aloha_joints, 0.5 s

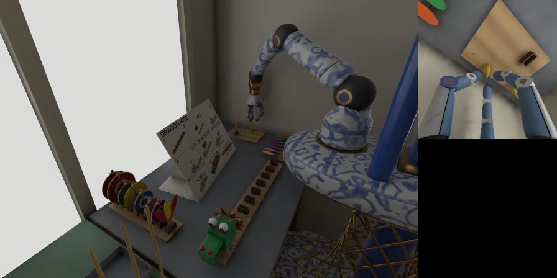R joints 19 57 -16 78 18 47 -58, 547 -274 94, 0 -1 -100, 96 29 0, 26, tips 0 -21 147, 18 10 146, -18 10 146. Torso joints 573. Base. Camera -22 799 592, 58 -67 -46, -77 -63 -4
[0.336, 0.993, -0.282, 1.361, 0.310, 0.825, -1.004, 0.18, 0.000, -0.021, 0.147, 0.018, 0.010, 0.146, -0.018, 0.010, 0.146, 0.573, 0.000, 0.000, 0.000]

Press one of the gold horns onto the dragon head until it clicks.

[0.354, 1.049, -0.261, 1.342, 0.322, 0.782, -1.014, 0.18, 0.000, -0.021, 0.147, 0.019, 0.010, 0.147, -0.018, 0.010, 0.146, 0.573, 0.000, 0.000, 0.000]
